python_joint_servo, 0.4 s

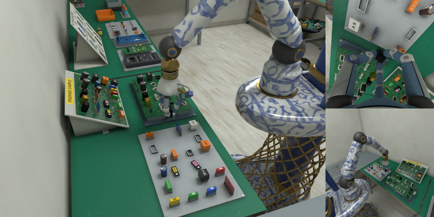R joints -15 31 -9 104 7 45 -6, 517 61 107, 1 0 -100, 99 13 1, 20, tips 0 -16 146, 17 9 147, -17 10 146. Torso joints 535. Base. Camera 632 792 697, -10 -78 -62, -99 14 -2
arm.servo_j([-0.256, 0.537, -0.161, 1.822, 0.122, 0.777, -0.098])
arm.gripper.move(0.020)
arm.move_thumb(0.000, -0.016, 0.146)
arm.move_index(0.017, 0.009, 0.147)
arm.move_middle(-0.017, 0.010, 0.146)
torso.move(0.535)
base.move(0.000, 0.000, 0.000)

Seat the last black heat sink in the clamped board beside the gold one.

arm.servo_j([-0.266, 0.569, -0.234, 1.777, 0.174, 0.804, 0.119])
arm.gripper.move(0.006)
arm.move_thumb(0.000, -0.010, 0.144)
arm.move_index(0.007, 0.005, 0.143)
arm.move_middle(-0.008, 0.006, 0.143)
